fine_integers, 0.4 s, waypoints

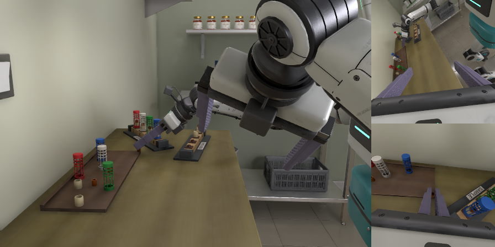R 745 -254 884, 78 6 -62, 8 -100 0, 11. L 387 258 1059, 17 -76 -62, -93 8 -35, 128. Base. Camera 380 747 1196, 20 -95 -22, -98 -20 0
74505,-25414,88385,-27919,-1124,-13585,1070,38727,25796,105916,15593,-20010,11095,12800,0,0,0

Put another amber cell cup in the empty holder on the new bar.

73985,-25876,90215,-27922,-1114,-13584,632,38726,25792,105917,15592,-20011,11096,12800,-10,1,0
